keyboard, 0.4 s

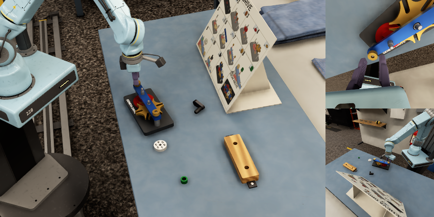R -159 968 1248, 0 100 1, -1 1 -100, 30. Camera 1064, -5 66 75, 100 7 0

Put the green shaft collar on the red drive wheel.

> d24 r14 s89 l8
